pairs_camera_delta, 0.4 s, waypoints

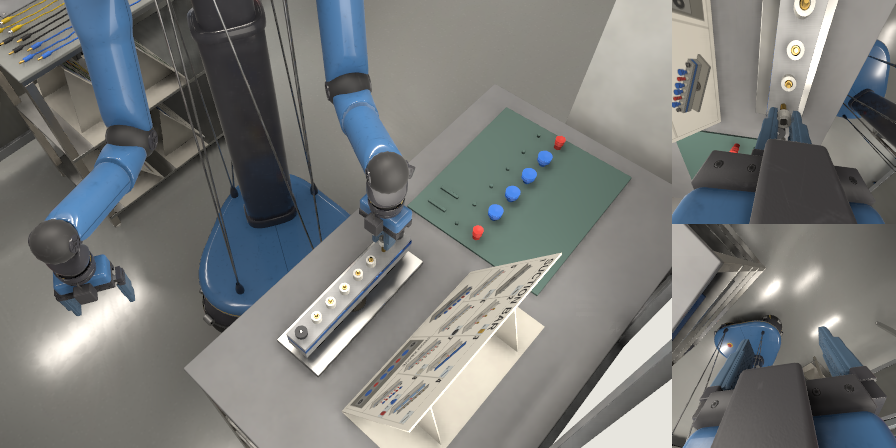R -457 150 1189, 4 54 84, -96 25 -11, 94. L 99 30 1250, 4 54 84, -74 -55 39, 19. Base. Camera 1207, -4 -54 -84

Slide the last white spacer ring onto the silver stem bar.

R: position x=+0 y=+0 z=+0 | L: position x=+0 y=+5 z=+7 grip=-5 | base forward=+0 left=+0 turn_left=+0.0
